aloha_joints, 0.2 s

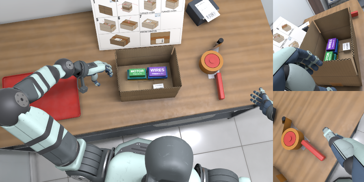R joints 150 99 41 116 64 -11 21, 438 -333 221, 31 88 -36, 43 -46 -77, 24, tips 46 87 62, 22 120 82, 4 127 88, -15 121 82. L joints 162 33 -20 125 -20 -24 -53, 396 242 229, -20 -26 -94, -80 60 0, 48, tips 13 -9 105, 18 -69 105, 3 -70 106, -11 -70 102. Torso joints 782. Base. Camera 110 62 1222, 25 4 -97, 18 -98 1
[2.825, 0.581, -0.346, 2.184, -0.352, -0.420, -0.925, 0.59, 0.013, -0.009, 0.105, 0.018, -0.069, 0.105, 0.003, -0.070, 0.106, -0.011, -0.070, 0.102, 2.625, 1.732, 0.719, 2.024, 1.119, -0.187, 0.370, 0.30, 0.046, 0.087, 0.062, 0.022, 0.120, 0.082, 0.004, 0.127, 0.088, -0.015, 0.121, 0.082, 0.782, 0.000, 0.000, 0.000]

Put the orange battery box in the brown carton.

[2.879, 0.561, -0.541, 2.217, -0.409, -0.311, -0.830, 0.60, 0.013, -0.008, 0.105, 0.018, -0.070, 0.105, 0.003, -0.070, 0.106, -0.011, -0.070, 0.102, 2.625, 1.726, 0.716, 2.019, 1.115, -0.190, 0.371, 0.30, 0.047, 0.088, 0.062, 0.023, 0.120, 0.082, 0.004, 0.129, 0.085, -0.015, 0.121, 0.082, 0.781, 0.000, 0.000, 0.000]
